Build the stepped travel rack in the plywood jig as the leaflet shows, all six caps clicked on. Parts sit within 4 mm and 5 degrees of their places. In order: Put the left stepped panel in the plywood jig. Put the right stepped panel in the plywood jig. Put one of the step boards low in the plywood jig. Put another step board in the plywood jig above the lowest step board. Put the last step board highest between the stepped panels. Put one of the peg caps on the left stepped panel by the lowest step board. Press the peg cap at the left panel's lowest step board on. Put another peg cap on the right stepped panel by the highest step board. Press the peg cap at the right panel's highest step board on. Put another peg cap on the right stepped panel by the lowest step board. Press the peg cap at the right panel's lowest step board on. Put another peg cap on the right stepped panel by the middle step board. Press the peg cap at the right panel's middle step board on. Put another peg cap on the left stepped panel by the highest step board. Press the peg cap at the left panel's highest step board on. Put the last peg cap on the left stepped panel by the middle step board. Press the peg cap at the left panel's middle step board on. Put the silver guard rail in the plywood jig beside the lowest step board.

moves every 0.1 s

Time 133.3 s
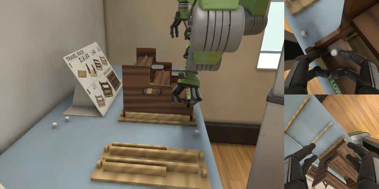C522 R556542573500600500566500425082t518451646i518549647m482549647r482451647e585504505 L544602461478589461424509564023t518523636i518484642m482489609r482511608e547535409

L500491498500501500500t500498501
L499483498501503498500t500499501i500492502
L499483500502510493500i500492502
L499487501504518487500i500492502
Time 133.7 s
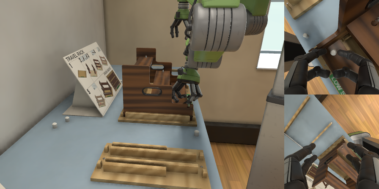C522 R556542573500600500566500425082t518451646i518549647m482549647r482451647e585504505 L544597461480591464428511569026t518521637i518479643m482489609r482511608e546532407

L499492502505524484500i500494501
L499494503505526482500i500500501
L499496504505526482500i500503501
L499496505505524483500
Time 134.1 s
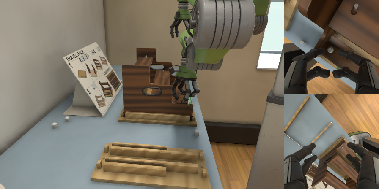C522 R556542572500600500566500425082t518451646i518549647m482549647r482451647e585504505 L544595463492597476461520590030t518521637i518475645m482489609r482511608e544532401

L499498504505520486500i500503501e497497493
L500501502504514490500i500502501
L500502500502507495500
hold
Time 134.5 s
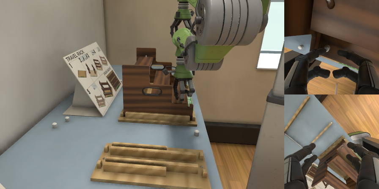C522 R556542572500600500566500425082t518451646i518549647m482549647r482451647e585504505 L544595464503598481485519597027t518521637i518478646m482489609r482511608e543532399

hold
L500499498500500500500
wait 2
L500502499
L500505499
